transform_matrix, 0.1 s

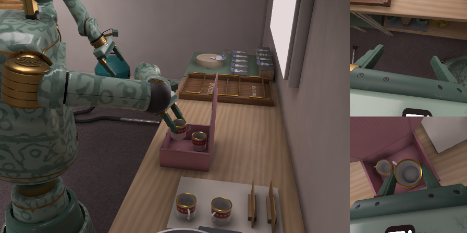R 504 -4 141, 44 -37 -82, -65 -76 0, 56. L 343 442 227, 52 2 -85, -43 -85 -28, 110. Base. Camera 218 -1042 726, 23 86 -46, 97 -25 0
right matrix: 0.621 -0.647 0.443 0.504 -0.530 -0.763 -0.372 -0.004 0.578 -0.004 -0.816 0.141; gripper: 0.056
left matrix: 0.735 -0.435 0.520 0.343 -0.519 -0.855 0.020 0.442 0.436 -0.285 -0.854 0.227; gripper: 0.110
base: 0.000 0.000 0.000

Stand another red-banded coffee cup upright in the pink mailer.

right matrix: 0.620 -0.647 0.443 0.531 -0.530 -0.762 -0.372 -0.022 0.578 -0.004 -0.816 0.132; gripper: 0.048
left matrix: 0.735 -0.435 0.520 0.343 -0.519 -0.854 0.020 0.442 0.436 -0.285 -0.854 0.227
